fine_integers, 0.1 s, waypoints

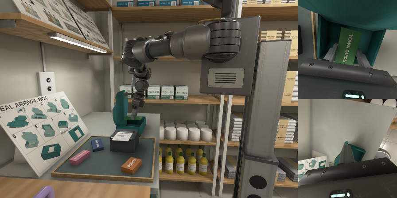R 640 -187 298, 32 -7 -95, -67 -72 -17, 0. L 549 -34 100, 24 6 -97, 23 -97 0, 57. Base. Camera 68 820 396, 40 -90 -18, -91 -40 1
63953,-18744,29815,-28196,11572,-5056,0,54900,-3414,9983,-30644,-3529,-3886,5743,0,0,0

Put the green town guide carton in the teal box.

63895,-18737,29827,-28280,11354,-5012,0,56798,-7897,9658,-30531,-4220,-3985,5144,-4,0,10
